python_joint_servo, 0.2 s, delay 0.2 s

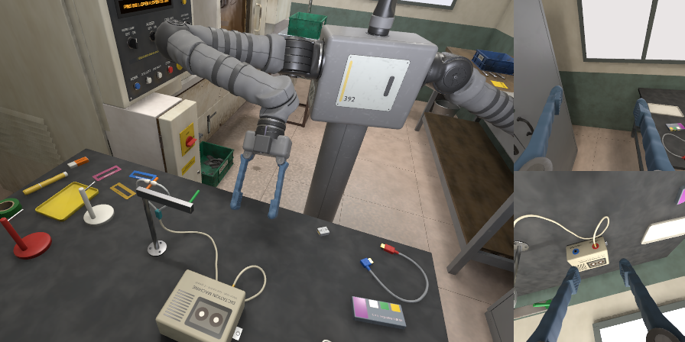R joints 114 68 -117 134 -154 85 -112, 536 -314 183, 66 -10 -74, 28 95 11, 70. L joints 6 63 66 125 -128 105 -35, 394 526 502, 98 -11 -19, -15 -97 -18, 124. Camera 954 -309 612, -79 -1 -62, -8 99 7
right.servo_j([1.986, 1.179, -2.036, 2.332, -2.682, 1.481, -1.947])
right.gripper.move(0.070)
left.servo_j([0.111, 1.096, 1.152, 2.183, -2.231, 1.825, -0.618])
left.gripper.move(0.124)

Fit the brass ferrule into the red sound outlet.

finish()
